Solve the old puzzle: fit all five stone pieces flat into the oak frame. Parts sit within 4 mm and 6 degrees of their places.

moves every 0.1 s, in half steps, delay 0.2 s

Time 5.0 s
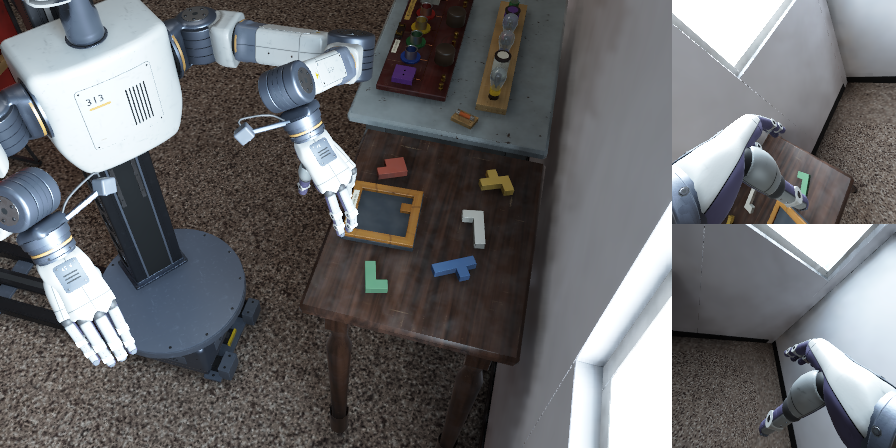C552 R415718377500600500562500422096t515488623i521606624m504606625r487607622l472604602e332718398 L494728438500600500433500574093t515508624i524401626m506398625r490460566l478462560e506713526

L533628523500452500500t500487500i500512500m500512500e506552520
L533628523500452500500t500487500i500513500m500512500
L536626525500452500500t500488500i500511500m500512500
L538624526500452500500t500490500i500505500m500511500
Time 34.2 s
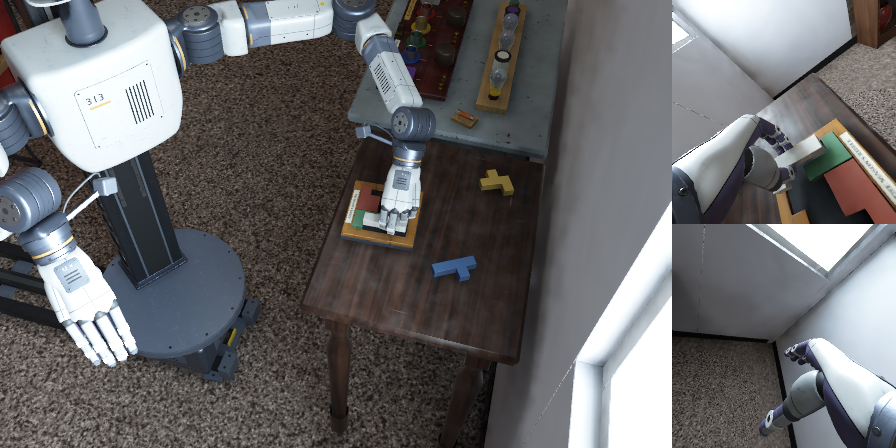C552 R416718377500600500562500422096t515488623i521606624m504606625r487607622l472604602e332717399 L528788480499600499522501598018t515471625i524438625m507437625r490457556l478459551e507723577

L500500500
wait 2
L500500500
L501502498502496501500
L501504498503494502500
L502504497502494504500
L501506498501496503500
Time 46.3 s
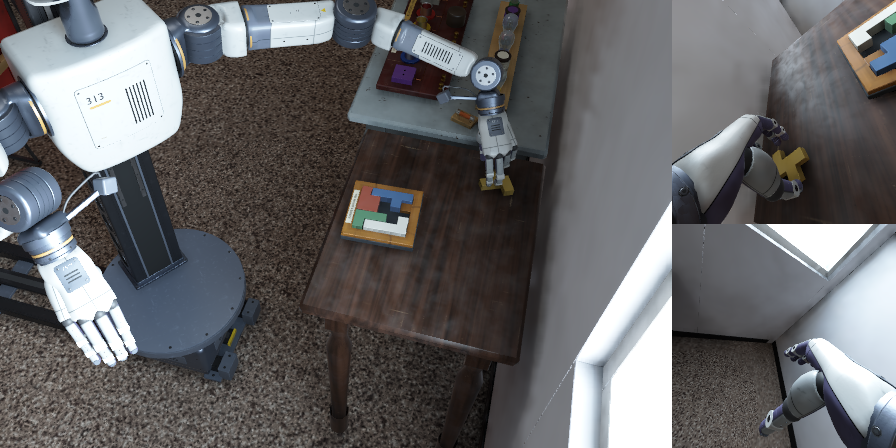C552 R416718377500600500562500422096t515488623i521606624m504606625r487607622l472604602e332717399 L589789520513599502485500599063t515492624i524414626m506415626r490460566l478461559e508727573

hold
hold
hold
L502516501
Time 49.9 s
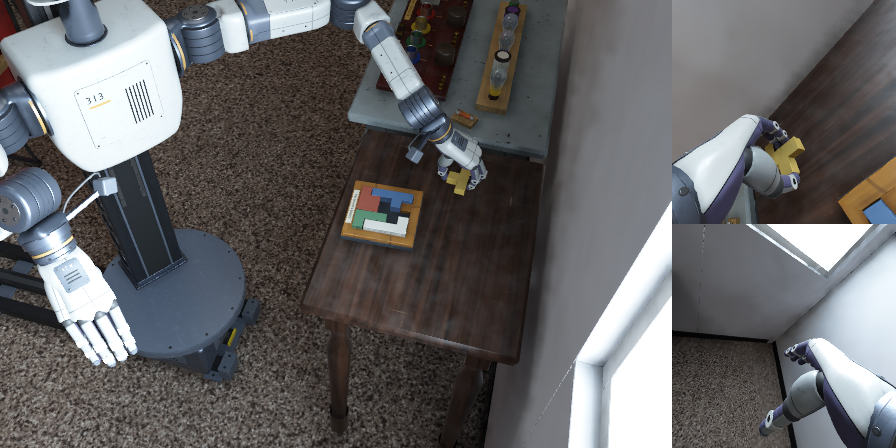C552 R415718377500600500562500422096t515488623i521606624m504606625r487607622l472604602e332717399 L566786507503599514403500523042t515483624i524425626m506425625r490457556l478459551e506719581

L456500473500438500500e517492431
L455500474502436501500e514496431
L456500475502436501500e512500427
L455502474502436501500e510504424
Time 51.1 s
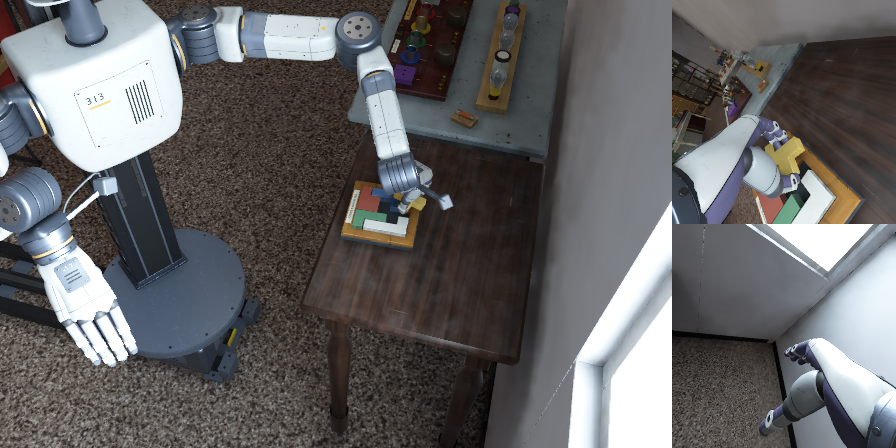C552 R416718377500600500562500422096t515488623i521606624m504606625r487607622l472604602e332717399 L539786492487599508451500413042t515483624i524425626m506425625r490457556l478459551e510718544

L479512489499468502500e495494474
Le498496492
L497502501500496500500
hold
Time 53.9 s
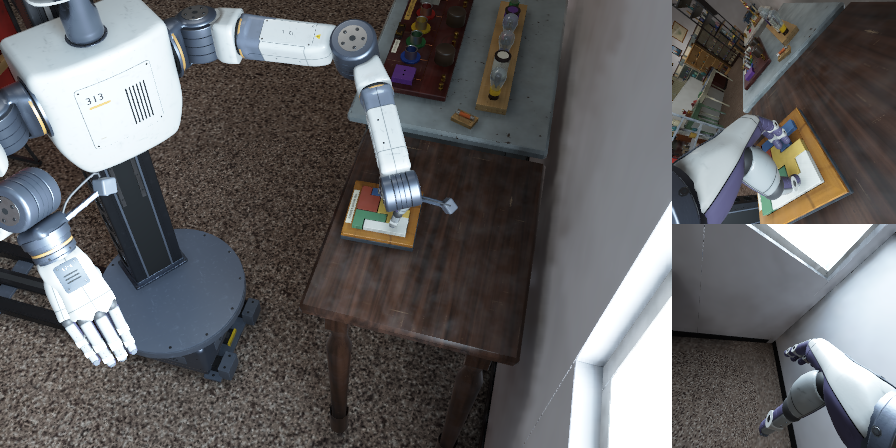C552 R415718377500600500562500422096t515488623i521606624m504606625r487607622l472604602e332717399 L532790488485599505478501402052t515487624i524420626m506420626r490457556l478459551e508716534

L467444519t500499500i500502500r500501503e503458530
L442440537t500495501r500500502l500500503e501442548
L423442549t500497500r500500502e501448559
L416446552r500500502l500500502e497452562
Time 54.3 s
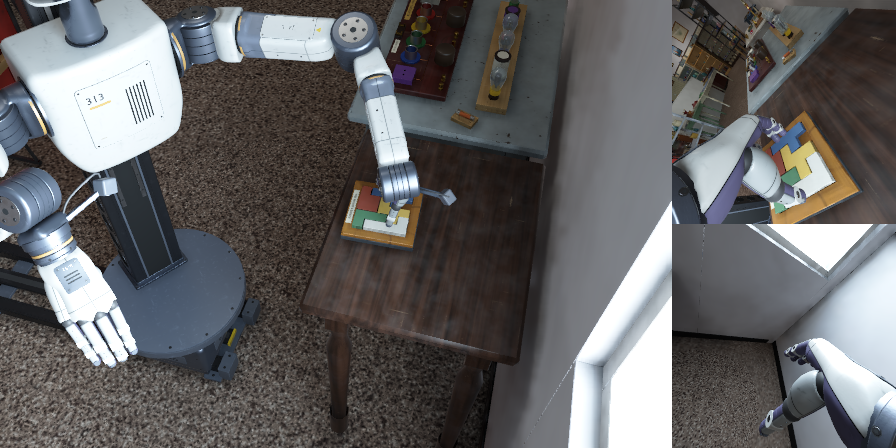C552 R416719376500600500562500422096t515488623i521606624m504606625r487607622l472604602e332717399 L528782491485599505478501402081t515502624i523406625m506407626r490459563l479461557e509708540

L424456547r500500502e495460553
L436464538
L463480522r500501501l501500501
L486492508
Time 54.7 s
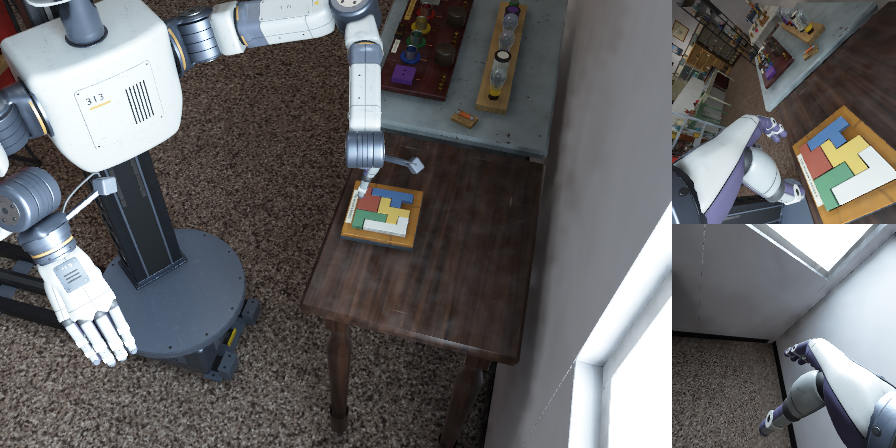C552 R415718377500600500562500422096t515488623i521606624m504606625r487607622l472604602e332717399 L513772500486599504478501403078t515500624i524407625m506407626r490459565l478461559e508701550

hold
hold
hold
hold
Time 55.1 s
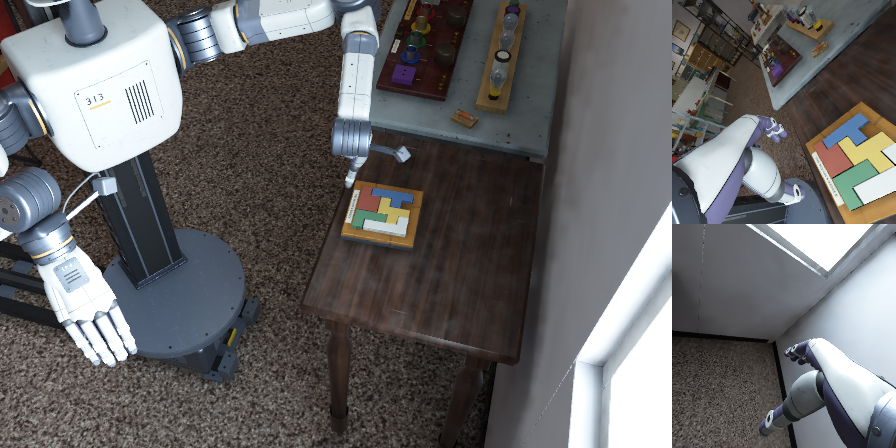C552 R415718377500600500562500422096t515488623i521606624m504606625r487607622l472604602e332717399 L508769503485599504478501402078t515500624i524407625m506407626r490460566l479461560e508700553

hold
hold
hold
hold
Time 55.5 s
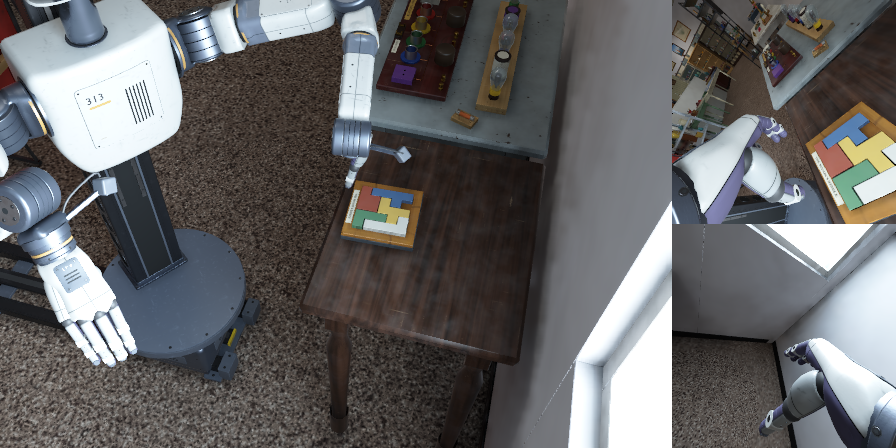C552 R415718377500600500562500422096t515488623i521606624m504606625r487607622l472604602e332717399 L508769503485599505478501402078t515500624i524407625m506407626r490460566l479461560e508700553

hold
hold
hold
hold
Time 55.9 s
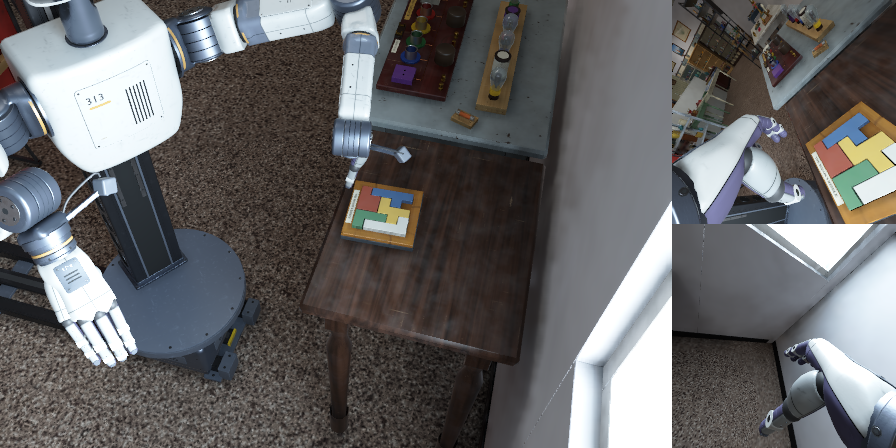C552 R415718377500600500562500422096t515488623i521606624m504606625r487607622l472604602e332717399 L508769503485599505478501402078t515500624i524407625m506407626r490460566l479461560e508700553

done
